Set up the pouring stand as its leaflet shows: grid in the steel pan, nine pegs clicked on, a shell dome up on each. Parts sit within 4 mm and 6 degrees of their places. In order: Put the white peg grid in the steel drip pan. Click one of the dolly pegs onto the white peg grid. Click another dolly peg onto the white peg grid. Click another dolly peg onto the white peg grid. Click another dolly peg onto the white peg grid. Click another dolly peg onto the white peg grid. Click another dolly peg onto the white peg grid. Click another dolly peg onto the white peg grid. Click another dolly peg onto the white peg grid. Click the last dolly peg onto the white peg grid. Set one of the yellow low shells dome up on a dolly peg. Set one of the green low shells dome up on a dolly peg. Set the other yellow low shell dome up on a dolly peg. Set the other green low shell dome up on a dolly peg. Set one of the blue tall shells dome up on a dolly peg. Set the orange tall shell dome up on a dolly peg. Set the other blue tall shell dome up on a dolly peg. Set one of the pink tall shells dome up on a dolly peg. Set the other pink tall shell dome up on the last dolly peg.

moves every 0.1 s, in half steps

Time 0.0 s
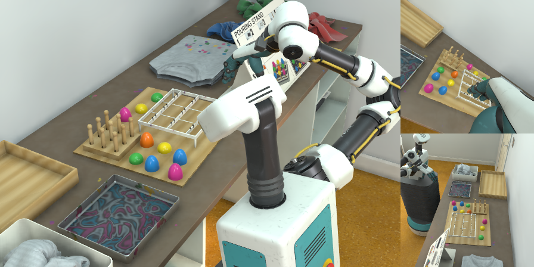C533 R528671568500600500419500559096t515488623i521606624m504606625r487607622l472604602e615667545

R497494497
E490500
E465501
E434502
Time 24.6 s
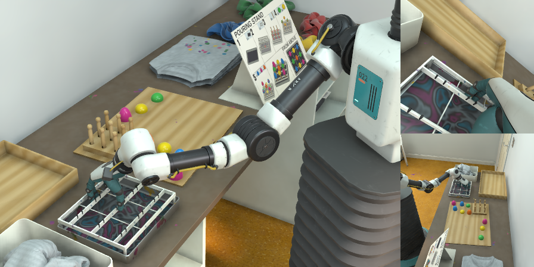C533 R439741534503600494412505547066t515506624i525587625m506587625r490543556l478541551e536700551

hold
hold
R497494505
R492494508
R492496508
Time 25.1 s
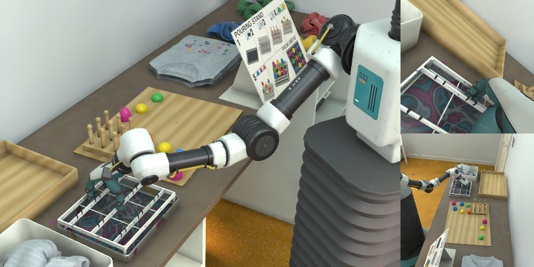C533 R439741534503600494412505547066t515505624i525586625m506586625r490543556l478541551e536700551

hold
Rt502532496i498488500m499488499
R498496502
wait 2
R495494507
R490494510
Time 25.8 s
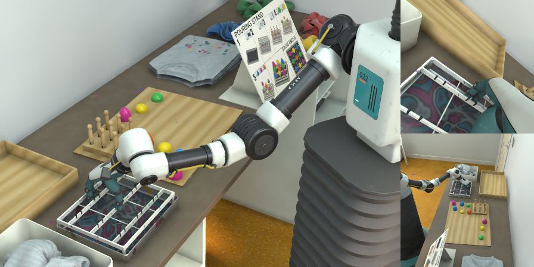C533 R438741535503600495412505547066t515505624i524585626m505585625r490543556l478541551e535699552

hold
R497496505500500500500
hold
hold
R502498500t501516500i500494500m500494500
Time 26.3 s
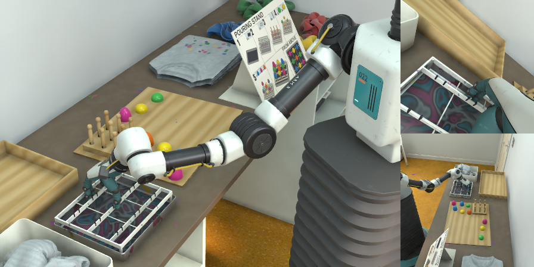C533 R437741536502600495412505547066t515505624i524586626m505586626r490543556l478541551e534699552

Rt500499500i500499500m500499500
R502498500500500500500t500498500i500502500m500502500
R502498500t500497500i500504500m500504500
Rt500494500i500510500m500510500r500499502l500499502
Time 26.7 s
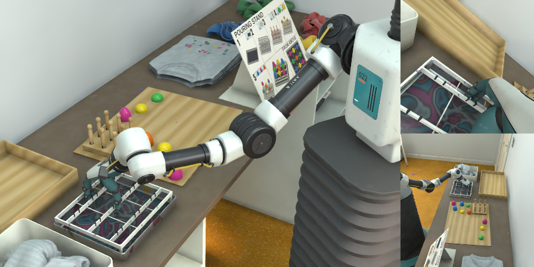C533 R437742536502600495412505547073t515501624i524589626m505589626r490543556l478541551e534698552

Ri500507500r500497503l500499504
Rt500497500m501506500r500498506l500499503
Rt500501500m501505499r500499504l501499505
R502488500m501505499l501499504
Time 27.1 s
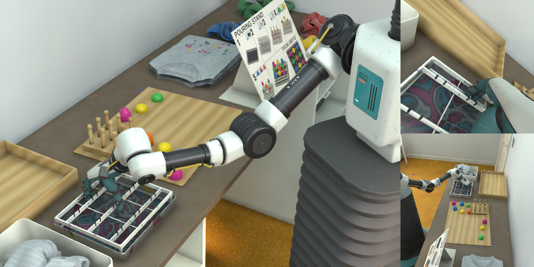C533 R437742536503600495412505547081t515497624i524595626m506592626r490540561l478540556e534698552

R500476500m501506499r500500502l501499504
R500464500m501506499r500500502
R502460500m501503500r500500502
R504466499m500499500r500500502
